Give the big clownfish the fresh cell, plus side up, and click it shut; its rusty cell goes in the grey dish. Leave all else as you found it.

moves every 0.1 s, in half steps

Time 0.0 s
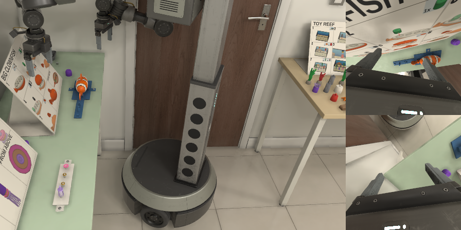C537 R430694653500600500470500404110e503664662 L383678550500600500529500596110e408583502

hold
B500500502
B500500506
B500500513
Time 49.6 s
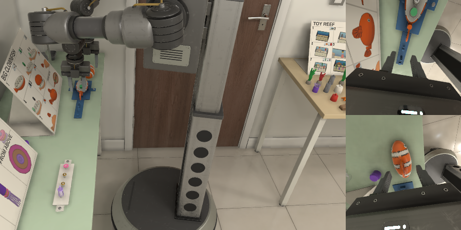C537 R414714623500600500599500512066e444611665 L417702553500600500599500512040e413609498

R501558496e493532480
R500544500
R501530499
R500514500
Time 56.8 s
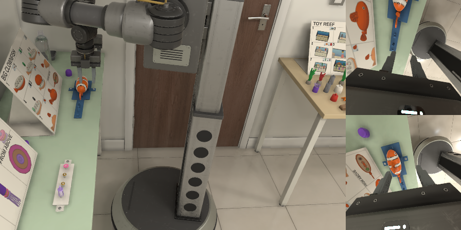C537 R425687591500600500599500512066e426593645 L430686547500600500599500512040e411592496

R513484509e502472504 L510490495
L503496497
hold
hold
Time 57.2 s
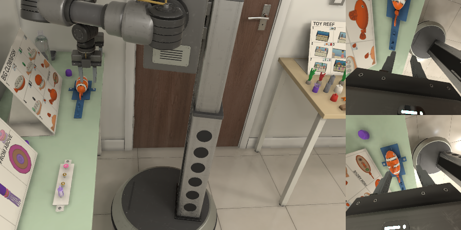C537 R425686591500600500599500512066e427589645 L431685547500600500599500512040e411590496

hold
hold
hold
hold
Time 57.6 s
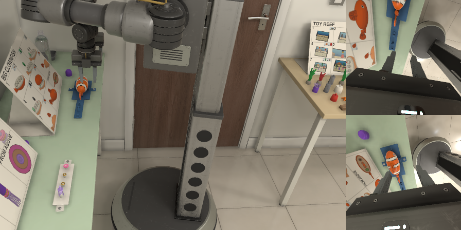C537 R425686591500600500599500512066e426589645 L431685547500600500599500512040e411590496

hold
hold
hold
hold
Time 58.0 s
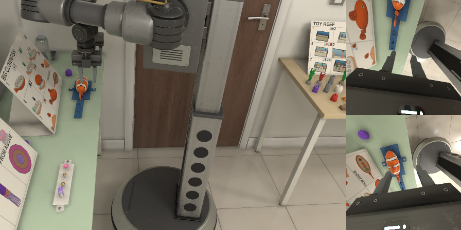C537 R425686592500600500599500512066e426589645 L431685547500600500599500512040e411590496

hold
hold
hold
hold
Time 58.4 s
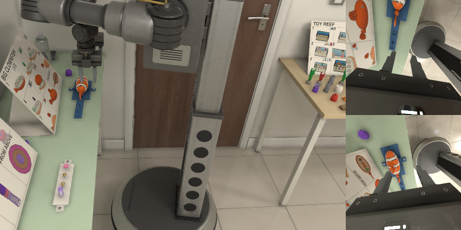C537 R425686591500600500599500512066e426589645 L431685547500600500599500512040e411590496

done
